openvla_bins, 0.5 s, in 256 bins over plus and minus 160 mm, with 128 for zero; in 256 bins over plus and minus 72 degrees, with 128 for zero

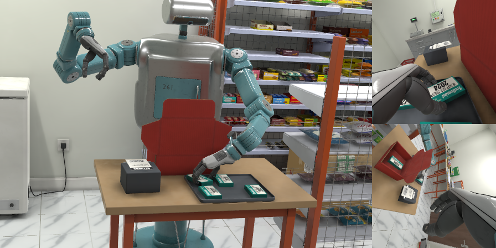R -332 -174 1830, -22 95 -22, 94 15 -30, 40, tips 15 20 124, 21 74 126, 4 75 125. L 61 198 1864, -37 78 51, 80 -2 60, 49, tips 15 -14 124, 21 -78 125, 4 -78 125. Base. Camera 1462, 7 -97 -24

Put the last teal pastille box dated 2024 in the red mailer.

128 128 128 128 128 128 105 128 128 128 128 128 128 128 128 128 133 41 108 128 128 133 91 128 128 128 128 128 128 128 128 128 128 128 128
